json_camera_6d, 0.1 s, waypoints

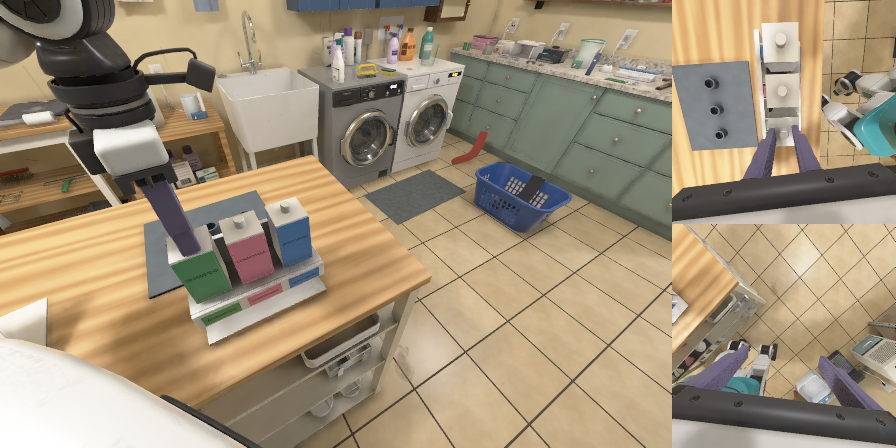R 348 48 160, 0 73 68, 92 27 -28, 128. L -212 18 364, -1 74 68, 58 56 -60, 30. Head 23 43. Camera 468, 0 -73 -68
{"right": {"position": [0.348, 0.048, 0.160], "rotation": [0.388, -0.630, 0.673, 0.922, 0.265, -0.283], "gripper": 0.128}, "left": {"position": [-0.212, 0.018, 0.364], "rotation": [0.816, -0.384, 0.431, 0.578, 0.557, -0.597], "gripper": 0.030}, "head": [0.398, 0.752]}

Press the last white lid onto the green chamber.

{"right": {"position": [0.347, 0.048, 0.161], "rotation": [0.399, -0.627, 0.670, 0.917, 0.272, -0.291], "gripper": 0.128}, "left": {"position": [-0.212, 0.008, 0.356], "rotation": [0.817, -0.392, 0.422, 0.576, 0.561, -0.595], "gripper": 0.030}, "head": [0.413, 0.749]}
